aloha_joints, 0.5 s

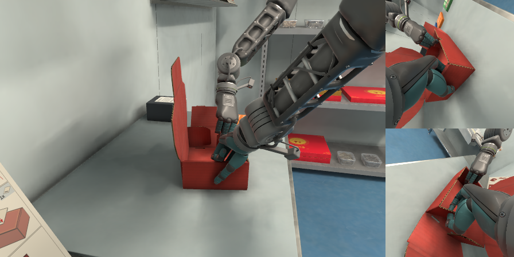R joints -52 15 -20 100 -141 34 74, 30 -108 900, 19 -7 -98, -7 99 -9, 0, tips 15 35 106, 20 49 107, 7 45 63, -10 43 56. L joints -37 33 -48 91 78 6 -129, 58 102 892, 49 2 -87, 0 100 2, 5, tips 14 -37 124, 23 -57 123, 6 -57 122, -10 -43 54. Torso joints 709. Base. Camera 106 733 1254, 2 -94 -35, -100 -2 0
[-0.651, 0.577, -0.832, 1.592, 1.359, 0.101, -2.245, 0.05, 0.014, -0.037, 0.124, 0.023, -0.057, 0.123, 0.006, -0.057, 0.122, -0.010, -0.043, 0.054, -0.901, 0.254, -0.345, 1.742, -2.461, 0.589, 1.290, 0.00, 0.015, 0.035, 0.106, 0.020, 0.049, 0.107, 0.007, 0.045, 0.063, -0.010, 0.043, 0.056, 0.709, 0.000, 0.000, 0.000]

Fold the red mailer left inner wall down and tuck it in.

[-0.884, 0.277, -0.430, 1.621, 1.100, -0.180, -2.374, 0.00, 0.020, -0.076, 0.103, 0.021, -0.043, 0.117, 0.005, -0.043, 0.115, -0.011, -0.043, 0.056, -0.904, 0.249, -0.343, 1.743, -2.470, 0.586, 1.293, 0.00, 0.022, 0.059, 0.089, 0.024, 0.032, 0.093, 0.007, 0.045, 0.063, -0.010, 0.042, 0.057, 0.709, 0.000, 0.000, 0.000]
